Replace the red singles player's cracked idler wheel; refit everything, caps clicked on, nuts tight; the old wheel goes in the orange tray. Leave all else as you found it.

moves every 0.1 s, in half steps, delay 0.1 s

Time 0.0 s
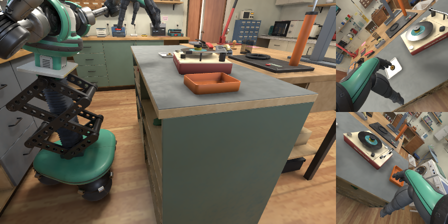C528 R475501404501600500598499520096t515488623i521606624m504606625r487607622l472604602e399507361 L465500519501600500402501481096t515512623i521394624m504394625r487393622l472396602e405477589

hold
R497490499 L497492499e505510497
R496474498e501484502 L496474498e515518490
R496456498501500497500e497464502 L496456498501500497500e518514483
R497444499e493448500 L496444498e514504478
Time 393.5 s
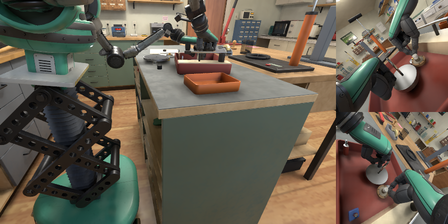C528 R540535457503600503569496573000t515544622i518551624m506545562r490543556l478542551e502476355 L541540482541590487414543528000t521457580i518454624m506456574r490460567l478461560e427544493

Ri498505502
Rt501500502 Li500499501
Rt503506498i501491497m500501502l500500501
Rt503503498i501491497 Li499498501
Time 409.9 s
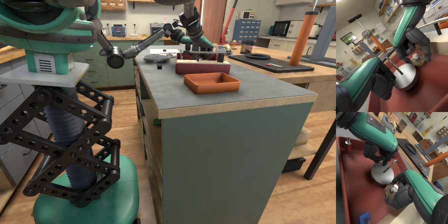C528 R537541458501600501577498563022t516521624i516571625m506545563r490543556l478542551e502478358 L541540482541590486414543528000t521456580i517449625m506456574r490460567l478461560e427544493

R506486501 Li500502499
R503494501 Li500502499
Rt501531490i503471490
Rt501533489i504469489
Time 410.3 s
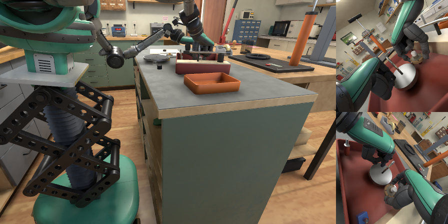C528 R538539458502600501578498563021t518522624i516571625m506545563r490543556l478542551e502477358 L541540482541590487414543528000t521456580i517449625m506456574r490460567l478461560e427544493

Rt500529491i504472491
Rt499528492i504474492
Rt499519495i500482495m500501499l500500499
Rt498513497i501487497 Li500503499
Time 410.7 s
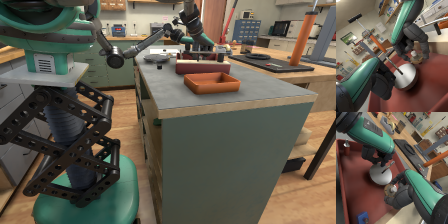C528 R538539458502600501578498563022t517521624i516572625m506545563r490543556l478542551e502477358 L541540482541590487414543528000t521456580i517449625m506456574r490460567l478461560e427544493

Rt498510498i500491498
Rt498509498
Rt498508499i501492499
Rt498509499m500499501
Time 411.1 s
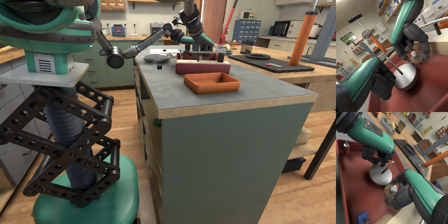C528 R538539458502600501578498563023t517521624i515572625m506546562r490543556l478542550e502477358 L541540482541590487414543528000t521456580i517449625m506456574r490460567l478461560e427544493

Rt498510498i502491498 Li500503498
Rt498513498i501488498l501500501
R504504502t499514497i501487497
R504506502
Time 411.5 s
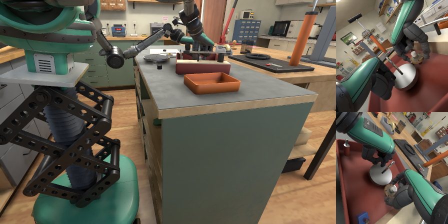C528 R538539458502600501578498563023t516521624i516572625m506545563r490543556l478542551e502477358 L541540482541590487414543528000t521456580i517449625m506456574r490460567l478461560e427544493

R504508502t499513498
R504510502i501488498
R504510502e499496503
R503510501
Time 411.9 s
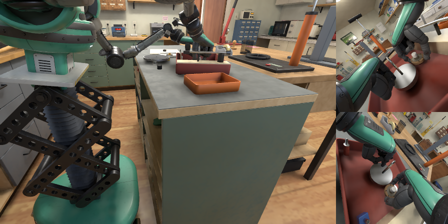C528 R538540458502600501578498563023t516520625i515572625m506545563r490543556l478542551e502478358 L541540482541590487414543528000t521456580i517449625m506456574r490460567l478461560e427544493

R503508501
R504510499
R506508501
Rt498512497
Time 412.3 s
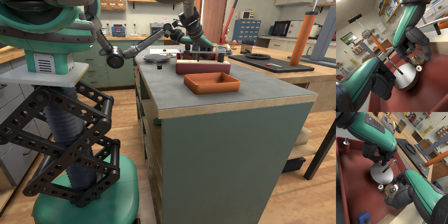C528 R538541458502600501578498563023t516521625i515572625m506545563r490543556l478542551e502477359 L541540482541590487414543528000t521456580i517450625m506456574r490460567l478461560e427544493

hold
hold
hold
R503504501t499508499i501493499
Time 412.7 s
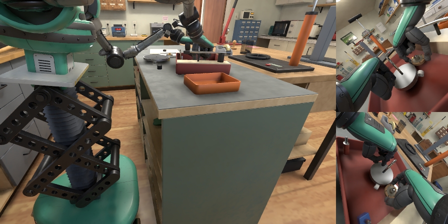C528 R538541458502600502578498563023t516520624i515572625m506545563r490543556l478542551e502477359 L541540482541590487414543528000t521456580i517450625m506456574r490460567l478461560e427544493

R503502501t500501500i500499500
Rt500499500i500501500 Li500502499
Rt500498500i500501500
Rt500498500i500502500
R504502502t500497500i500502500 Li500501499
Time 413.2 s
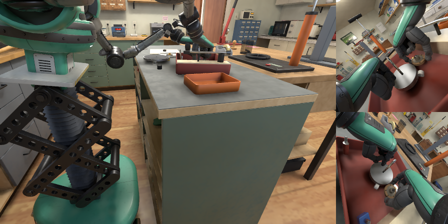C528 R538541458502600501578498563026t516518624i515573626m506545563r490543556l478542551e502477358 L541540482541590487414543528000t521456580i517450625m506456574r490460567l478461560e427544493

R504498502t500494500i500508500m500499503r500498502l500499502
R502494503i500508500m500499507r500499503l501498503
R502488503t499497500i500505500m500498507r500498507l501498505 Li500500499
R502488503500500500500i500501500m500500506r500500505l500499503
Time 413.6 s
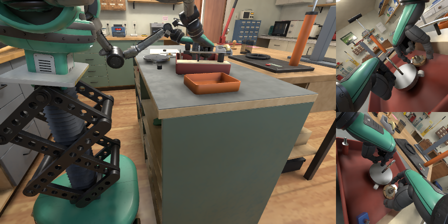C528 R538540458502600501578498563035t516513624i515581626m506543569r490542560l479540554e502477358 L541540482541590487414543528000t521456580i517450625m506456574r490460567l478461560e427544493

R504488502502500499500m500500505r500499503
R504488502r500500502l500500502 Li500499500
R504492502502500499500r500500502
Rr500500502
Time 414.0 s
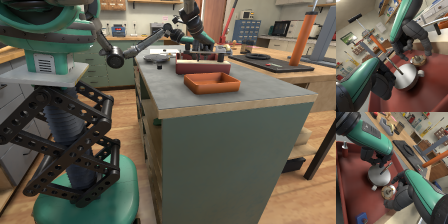C528 R538537458503600502578497563035t515512624i515581626m506543574r490541563l478540557e502476358 L541540482541590487414543528000t521456580i517450625m506456574r490460567l478461560e427544493

Rr500500502l500500502 Li499499500
hold
Rr500499501
Rl501500501 Li499499500
hold
Li499498500
R504502502 L501524504
R504494502 L501518504
R504486502 L502510503
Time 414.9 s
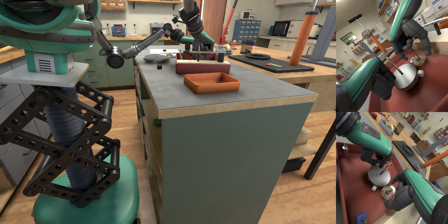C528 R538537458503600503578496563035t515512624i515581626m506543574r490540566l479539560e502476357 L541540482540590487414543528000t521456580i517449625m506456574r490460567l478461560e427544493

R501480502 L503502505
R501480502 L502494503
R501478502 L499486503
R500476500 L498480501
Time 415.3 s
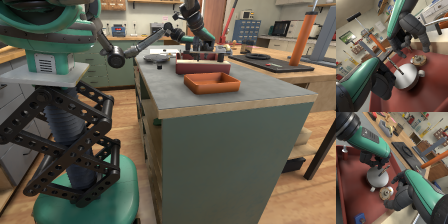C528 R538533458503600502578496563035t515512624i515581626m506543574r490540566l479539560e502474357 L541540482539591487413541528000t521456580i517451625m506456574r490460567l478461560e428543494

R499472498 L500478500i499498501
R501464494e498480497 L500476500i500499501
R505454482e497474485 L500474500i500501500
R509446467e496472469 L500474500
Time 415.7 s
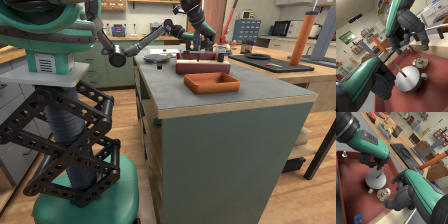C528 R538527458503600502578496563035t515512624i515581626m506543574r490540566l479539560e502472356 L541536482539591487413541528000t521456580i517450625m506456574r490460567l478461560e429542495

R515454444 L500474500i500501500
R519468424499500503500 L499470498
R522486412498500504500 L499458496501502502500e523488501
R524492411 L501446487502508506500
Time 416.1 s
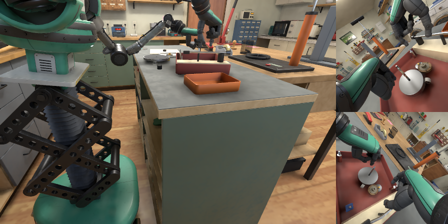C528 R542518445502600502578497563035t515512624i515581626m506543574r490540566l479539560e500468342 L541529482539591487413541528000t521456580i517453624m506456574r490460567l478461560e433539496

R524494411 L501436466506520515500
R523496409498500501500e480500429 L499438442511532524500
R522496412498500504500 L497456425516542530500
R520496419 L496476416521548534500
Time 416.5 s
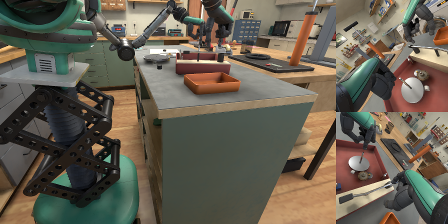C528 R547517426502600501578498563035t515512624i515581626m506543574r490540566l479539560e497468327 L541517474525596487415528545000t521456580i517454624m506456574r490460567l478461560e448528497

R519496432 L497488422520544530500
R513498445498500501500 L498492436519536524500
R508498463 L498496458513524515500
R504498478 L499498474508514509500
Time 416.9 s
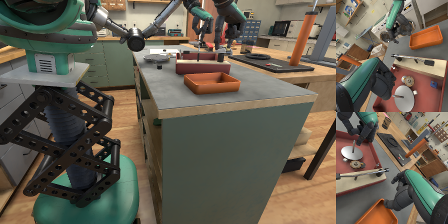C528 R550516413500600501578499563035t515512624i515581626m506543574r490540566l479539560e494470320 L539515460504600496427505569000t521456580i517454624m506456574r490460567l478461560e458519493

R502498492 L499500488502506503500
L499498496500502500500
hold
L500500500
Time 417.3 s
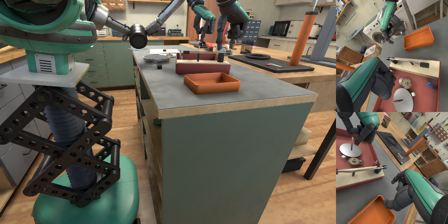C528 R551516410500600500578500563035t515512624i515581626m506543574r490540566l479539560e493470318 L539515457500600500432500573000t521456580i517454624m506456574r490460567l478461560e461516491

L500500500500500500500
hold
R499498498 L498500501
R496496498
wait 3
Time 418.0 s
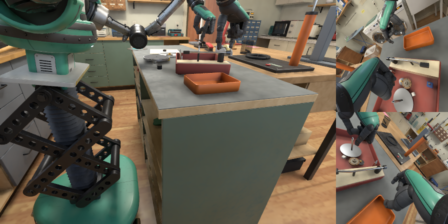C528 R550515410500600500578500563035t515512624i515581626m506543574r490540566l479539560e493470318 L539515457500600500432500573000t521456580i517454624m506456574r490460567l478461560e461516492

Lt500499501i500497501
Lt500498509i498487504
Lt498511532i497467505
Lt495537542i497452501
Lt495554531i500455496l501500500
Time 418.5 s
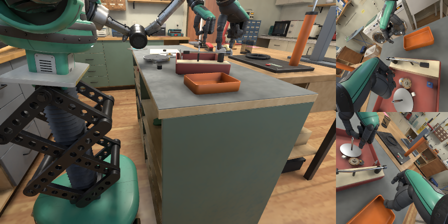C528 R551515410500600500578500563035t515512624i515581626m506543574r490540566l479539560e493470318 L539515457500600500432500573001t520459602i515431629m506456574r490460567l478461560e461516492

Lt497542512i501472495
Lt499523499
Lt499509498
hold
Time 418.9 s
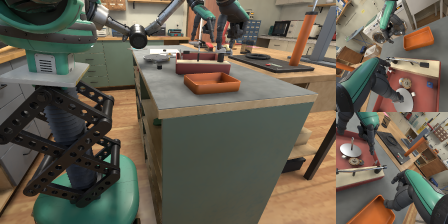C528 R551515410500600500578500563035t515512624i515581626m506543574r490540566l479539560e493470318 L539515457500600500432500573068t516509624i515395624m506456574r490460567l478461560e461516492

L500504500t500493501i500503501
L502518499499500498500t500488501i499509501
L502536499498500497500t500488501i500511502
L501554502496500498500t500491498i500512500
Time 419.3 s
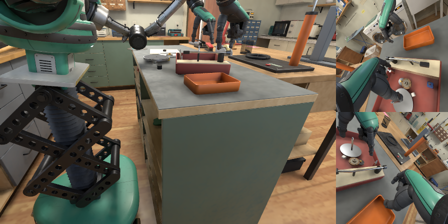C528 R551515410500600500578500563035t515512624i515581626m506543574r490540566l479539560e493470318 L539518456501600499432501573056t515500625i515403625m506456574r490460567l479461560e459519492

L501562502495500496500t500490492i500512492
L501560502495500496500t501487483i500511488
L500548500497500495500t501490485i501511484
L500534500t500491489i501510489
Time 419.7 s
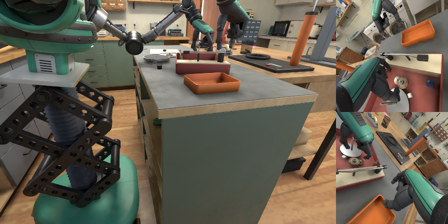C528 R551515410500600500578500563035t515512624i515581626m506543574r490540566l479539560e493470318 L540529457503600496432505573035t517487613i515418616m506456574r490460567l479461560e455524492

L500520500499500498500t500490496i501510494
L500508500t500493499i501509499
Lt501497500i501505500
Li500503500
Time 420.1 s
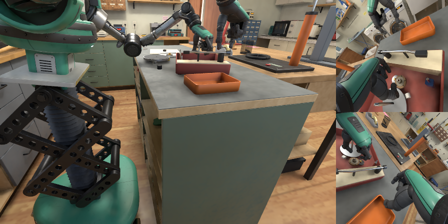C528 R551515410500600500578500563035t515512624i515581626m506543574r490540566l479539560e493470318 L540533457504600496432506573019t516477606i517430608m506456574r490460567l479461560e453527492

hold
Lt500498500i500501500
Lt499500499i500502499l500500499
Lt499500500i500501500
Lt500499500i500501500
L500504500t501495499i501504499m500500498r500500498l501500499
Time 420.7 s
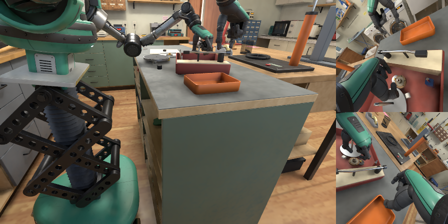C528 R551515410500600500578500563035t515512624i515581626m506543574r490540566l479539560e493470318 L540533457504600496432506573017t517477606i517433607m506456574r490460566l478461559e453527492

L499520498t500499500i500499500m500500499r500500499
L497536499t500499500i500499500m500500501l500500501
L497544499r500500501l500500501
L500540500m500500501
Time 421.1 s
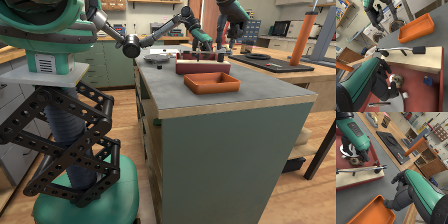C528 R551515410500600500578500563035t515512624i515581626m506543574r490540566l479539560e493470318 L540538457504600496432506573014t517474606i517433607m506457574r490460566l479461559e451529492

L500532500
L500518500
L498508501
hold
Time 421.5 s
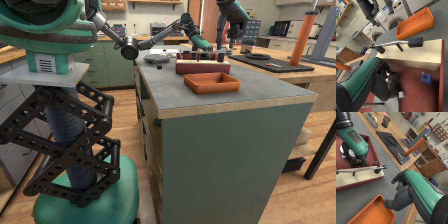C528 R551515410500600500578500563035t515512624i515581626m506543574r490540566l479539560e493470318 L540544457504600496432506573014t517474606i517433607m506457574r490460566l479461560e449531492

L500500500
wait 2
Lt501499500
Lt500495500i500504500
hold
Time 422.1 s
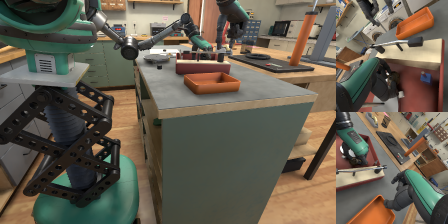C528 R550515410500600500578500563035t515512624i515581626m506543574r490540566l479539560e493470318 L540544457504600496432506573014t517474606i517433607m506457574r490460566l479461560e449531492

Lt500496500i500504500
Li500505500
hold
Lt500498500i500505500
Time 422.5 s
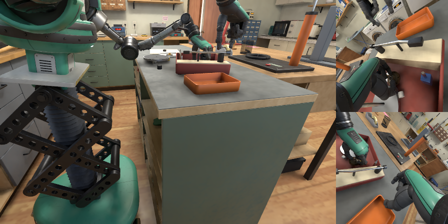C528 R550515410500600500578500563035t515512624i515581626m506543574r490540566l479539560e493470318 L540544457504600496432506573007t517469606i518437608m506457574r490460566l479461560e449531492

Lt500497500i500505500
Lt500502500
Lt501500500i501502499
R500500500 Lt501496498i501504497m500500497r500500497l500499498
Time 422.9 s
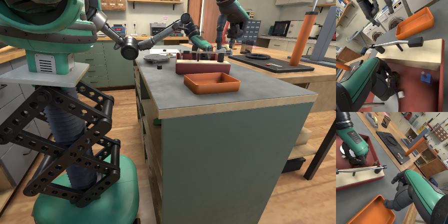C528 R550515410500600500578500563035t515512624i515581626m506543574r490540566l479539560e493470318 L540544457504600496432506573005t517469606i518442608m506457574r490460566l479461560e449531491

Lt501492497i501506496l501500497
Lm500500497r500500497l501500497
Lt500492497i501508497m500500497r500500497l501499497
L500496500m500500497r500500497l501500498
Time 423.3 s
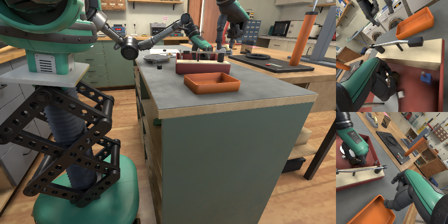C528 R550515410500600500578500563035t515512624i515581626m506543574r490540566l479539560e493470318 L540544457504600496432506573003t518467606i518442607m506457571r490460563l479461557e449531492

L500492500m500500497r500500497l500500498
L500490500t501493496i502508495m500500497r500500497l500500498
L500486500
L500482500m500500497r500499497l500499498
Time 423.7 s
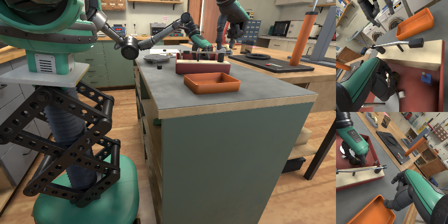C528 R551515410500600500578500563035t515512624i515581626m506543574r490540566l479539560e493470318 L540543457504600496432506573003t517467606i518442608m506456568r490460560l479460554e449531492

L499478498
L499476498m500500497l500499498
L499474498m500499498r499499499
L500472500
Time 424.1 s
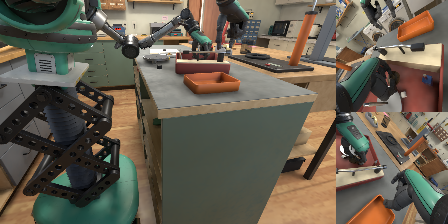C528 R551515410500600500578500563035t515512624i515581626m506543574r490540566l479539560e493470318 L540538457504600496432506573003t518467606i519442608m506456564r490459557l478459551e451529492

L500472500
L500474500r500498499l500499500
L499482498
hold
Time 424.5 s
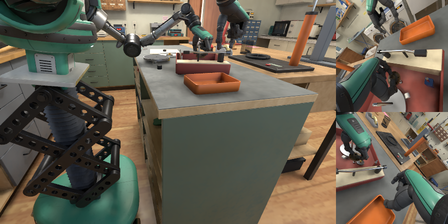C528 R551515410500600500578500563035t515512624i515581626m506543574r490540566l479539560e493470318 L540533457504600496432506573003t518467606i519441608m506455563r490458556l478458551e453527492

L498498501
hold
hold
R499498491500502500500 L501486497
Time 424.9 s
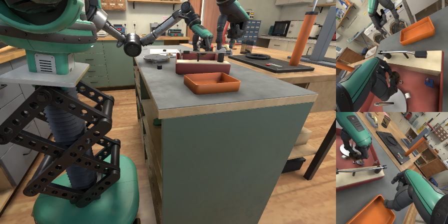C528 R551515410500600500578500563035t515512624i515581626m506543574r490540566l479539560e493470318 L540532457504600496432506573003t518467606i519441608m506455563r490457556l478458551e453527492

R496494481500504500500 L501466494
R494490466500508500500 L500446476
R491486455500512500500e476490465 L498438451500498500500
R491484444500514500500 L497452422500496500500
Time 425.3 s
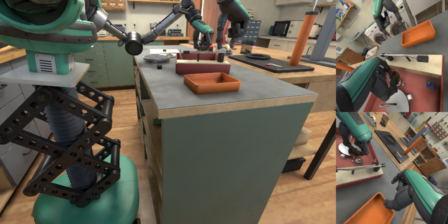C528 R550514405500600500580500559035t515512624i515581626m506543574r490540566l479539560e489470313 L540525453504600495432506573003t518467606i519441608m506455563r490457556l478458551e457523490

R488482433500516500500 L498476402500496500500e524484474
R488482429500518500500 L500492391500496500500e521478485
R489480427500518500500 L499496389500496500500e525468495
R488480426499518503500 L498500390500496500500e528460495
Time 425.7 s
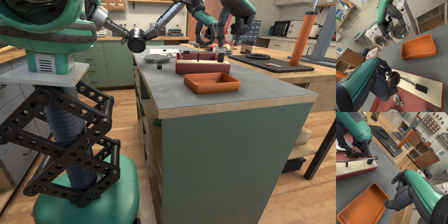C528 R548511393501600500586499551035t515512624i515581626m506543574r490540566l479539560e484469306 L540520436504600496430506572003t518467606i519441608m506455563r490457556l478458551e461520487

R488480426499520503500 L499502392500496500500e529454490
R488478426500520500500 L500500391499494498500e530460472
R486480427500518500500 L500502391
R487482431498516501500 L498518395499496498500
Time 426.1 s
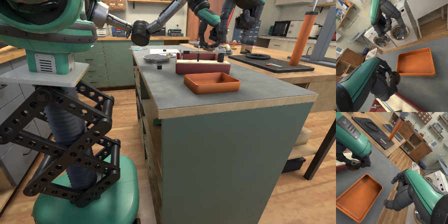C528 R546507378501600501592499538035t515512624i515581626m506543574r490540566l479539560e475471297 L539520413504600496428505569003t518467606i519441608m506455563r490457556l478458551e467511483

R490484439498516501500 L500538403500496500500
R492486450498514501500 L500556430
R495488460500510500500 L499564460499498498500
R495492472500506500500 L499556484
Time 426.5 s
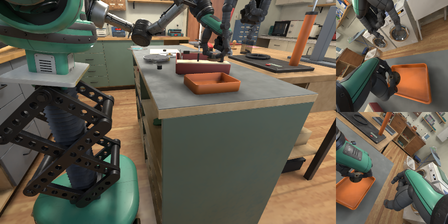C528 R544504364500600500596500527035t515512624i515581626m506543574r490540566l479539560e468474291 L539527393504600497427505568003t518467606i519441608m506455563r490457556l478458551e470512471

R496494483498504501500 L499538496
R497496492 L500520500
hold
R500500500
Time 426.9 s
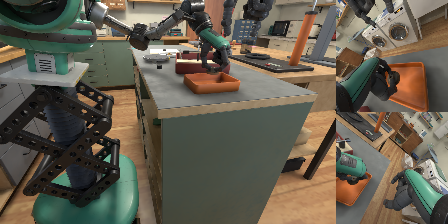C528 R543502360500600500597500524035t515512624i515581626m506543574r490540566l479539560e465474290 L539536391505600496426506567003t518467606i519442608m506455563r490457556l478458551e468516470

R500500500
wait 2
L496512498
L492526496
L493538497
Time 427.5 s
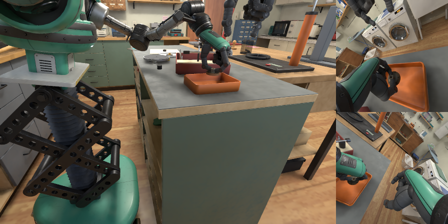C528 R543502360500600500597500524035t515512624i515581626m506543574r490540566l479539560e465474290 L539537391505600496426506567003t518467606i519442608m506455563r490457556l478458551e468516471

L497540499
L498538501
L498528501
L498520501
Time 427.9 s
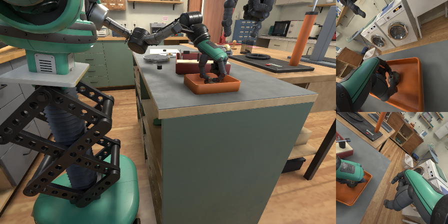C528 R543502360500600500597500524035t515512624i515581626m506543574r490540566l479539560e465474290 L538545390505600496426506567003t518467606i519442608m506455563r490457556l478458551e465520471

L500512500
hold
hold
hold
